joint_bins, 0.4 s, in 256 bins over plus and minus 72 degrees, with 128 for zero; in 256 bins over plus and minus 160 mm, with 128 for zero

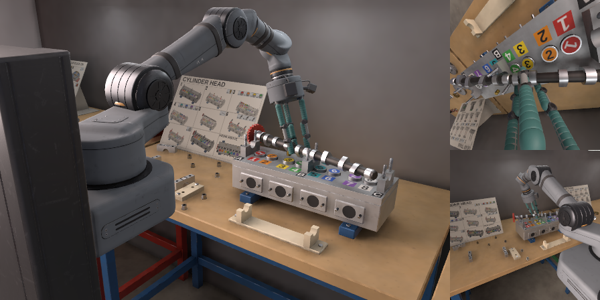R joints -24 26 61 52 -48 88 147, 669 -59 975, -11 -36 -93, -23 92 -32, 39. Torso joints 821. Base. Camera -318 -538 1359, 75 56 -34, 60 -80 0

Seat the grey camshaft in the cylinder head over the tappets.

128 126 131 126 122 130 131 39 128 128 128 128
